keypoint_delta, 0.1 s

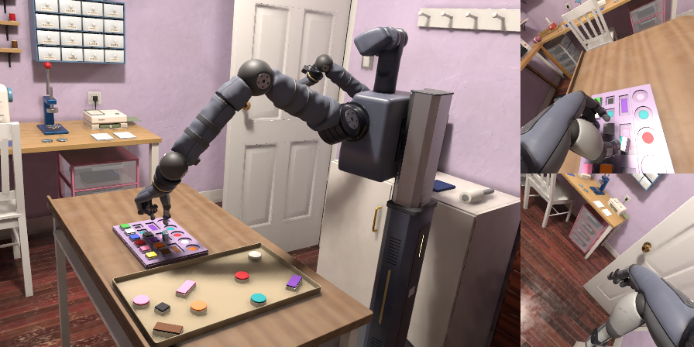R 186 303 1963, 0 100 0, -74 0 68, 96, tips 15 -12 123, 21 106 124, 4 106 125, -13 107 122, -28 104 102. L -250 538 1196, 12 98 15, 85 -3 -53, 21, tips 15 -21 125, 16 -72 125, 6 -44 75, -10 -40 66, -21 -39 59. Camera 616, 2 30 95, 100 -8 0

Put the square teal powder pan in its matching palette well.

R500500500499500500500500500 L501502499500499495515498500t500500499i500501500m500500500r500500500l500500500
